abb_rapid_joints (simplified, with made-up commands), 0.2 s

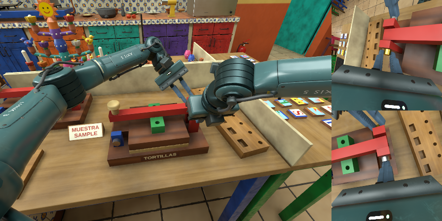R joints 113 14 -107 105 -101 59 68, 474 54 123, 46 25 -85, 48 -87 0, 0. L joints 86 30 -79 55 -52 86 43, 573 113 123, -17 -71 -69, -38 69 -61, 19. Torso joints 244. Base. Head 20 38. Camera 111 29 425, 74 27 -61, 34 -94 0
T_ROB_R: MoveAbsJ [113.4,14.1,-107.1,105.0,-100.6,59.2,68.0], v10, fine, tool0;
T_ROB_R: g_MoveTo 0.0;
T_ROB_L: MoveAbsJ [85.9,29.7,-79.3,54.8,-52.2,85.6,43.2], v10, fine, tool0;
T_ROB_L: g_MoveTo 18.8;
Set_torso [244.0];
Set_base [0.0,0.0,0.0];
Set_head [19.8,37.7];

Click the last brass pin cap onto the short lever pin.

T_ROB_R: MoveAbsJ [113.4,14.1,-107.1,104.9,-100.7,59.1,68.0], v10, fine, tool0;
T_ROB_L: MoveAbsJ [85.8,29.9,-79.3,55.3,-52.2,85.5,43.4], v10, fine, tool0;
T_ROB_L: g_MoveTo 31.8;
Set_base [0.1,-0.2,0.0];
Set_head [19.7,37.8];
